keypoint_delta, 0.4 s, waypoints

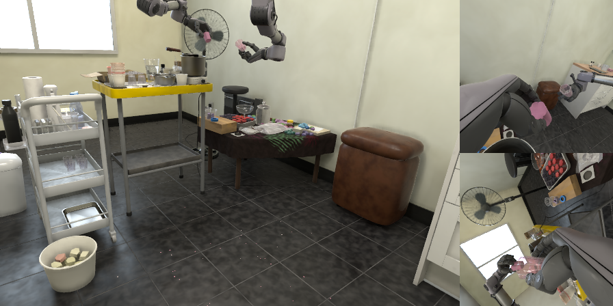R 73 24 1794, -81 -51 29, -26 76 60, 31, tips 15 24 124, 23 70 125, 5 70 124, -12 43 55, -28 40 51. L -140 -30 1906, 41 65 -64, -86 4 -51, 26, tips 15 -27 124, 22 -69 125, 5 -68 126, -12 -43 56, -28 -41 50. Base. Camera 1009, 1 34 94, 100 -4 0

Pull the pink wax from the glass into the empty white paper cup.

R500500500497511508504489491t505537485i500482495m499480491r500500500l500500500 L379502531468551556443556541t503475492i499512497m500515494r500500500l500500500 B500500500
